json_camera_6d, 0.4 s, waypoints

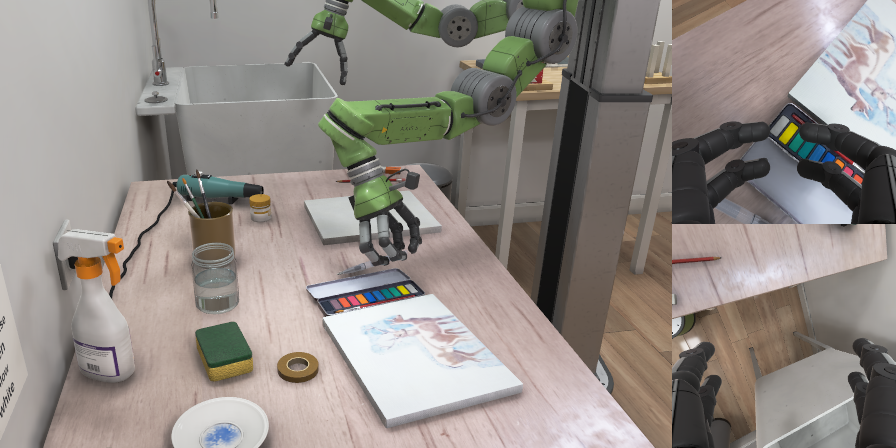R -50 -399 1681, -31 90 32, -95 -31 -4, 126, tips 18 -74 147, 18 74 147, -18 74 147, -18 -74 147. L 113 62 1129, 38 92 7, -52 28 -81, 24, tips 18 20 131, 18 -20 131, -18 -20 131, -18 20 131. Base. Camera 592, 0 -91 -42
{"right": {"position": [-0.050, -0.399, 1.681], "rotation": [-0.063, 0.312, -0.948, -0.948, -0.315, -0.041], "gripper": 0.126, "thumb": [0.018, -0.074, 0.147], "index": [0.018, 0.074, 0.147], "middle": [-0.018, 0.074, 0.147], "ring": [-0.018, -0.074, 0.147]}, "left": {"position": [0.113, 0.062, 1.129], "rotation": [0.765, -0.270, -0.584, -0.519, 0.277, -0.808], "gripper": 0.024, "thumb": [0.018, 0.020, 0.131], "index": [0.018, -0.020, 0.131], "middle": [-0.018, -0.020, 0.131], "ring": [-0.018, 0.020, 0.131]}, "base": [0.000, 0.000, 0.000]}

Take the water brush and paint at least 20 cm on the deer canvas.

{"right": {"position": [-0.050, -0.399, 1.681], "rotation": [-0.063, 0.312, -0.948, -0.949, -0.314, -0.040], "gripper": 0.126, "thumb": [0.018, -0.074, 0.147], "index": [0.018, 0.074, 0.147], "middle": [-0.018, 0.074, 0.147], "ring": [-0.018, -0.074, 0.147]}, "left": {"position": [0.105, 0.044, 1.160], "rotation": [0.945, -0.245, -0.219, -0.141, 0.302, -0.943], "gripper": 0.024, "thumb": [0.018, 0.020, 0.131], "index": [0.018, -0.020, 0.131], "middle": [-0.018, -0.020, 0.130], "ring": [-0.018, 0.020, 0.131]}, "base": [0.000, 0.000, 0.000]}
